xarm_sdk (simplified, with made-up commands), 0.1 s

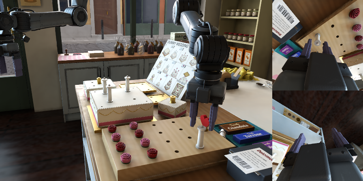R 508 -332 946, 0 0 -100, 0 -100 0, 94. L 489 479 888, 0 -1 -100, 2 -100 1, 41. Base. Camera 1091 589 1182, -84 -45 -32, -47 88 0
right.set_servo_cartesian([508.0, -332.1, 945.7, -180.0, 0.0, 0.0])
right.set_gripper_position(850)
left.set_servo_cartesian([488.6, 478.5, 888.2, 179.7, 0.1, 1.1])
left.set_gripper_position(370)
base.move(0.0, 0.0, 0.0)

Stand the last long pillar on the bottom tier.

right.set_servo_cartesian([507.9, -332.2, 945.7, -180.0, 0.0, 0.0])
left.set_servo_cartesian([489.4, 479.0, 858.2, 179.8, -0.1, 1.1])
base.move(0.0, -0.1, 0.0)
